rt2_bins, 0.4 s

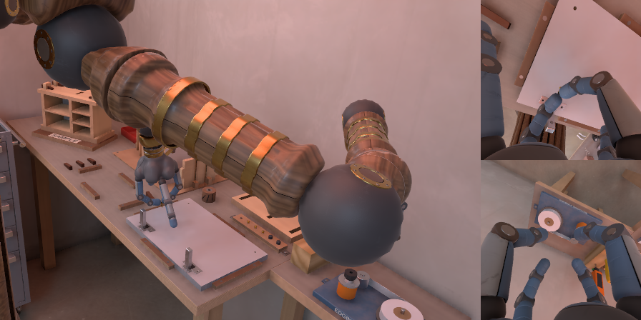R 622 -486 291, 28 -12 -95, 37 93 -1, 65, tips 0 -43 179, 43 0 179, 0 43 179, -43 0 179. L 507 174 76, 16 -4 -99, 94 -29 16, 2, tips 0 10 163, 133 0 168, 0 -11 163, -134 0 167. Base. Camera -194 -890 822, 63 66 -41, 75 -66 10

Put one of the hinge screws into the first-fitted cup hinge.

0 128 129 128 128 128 128 169 128 128 128 128 128 128 128 128 128 128 128 128 86 135 115 135 154 89 255 128 128 128 128 128 128 128 128 128 128 128 128 128 128 128
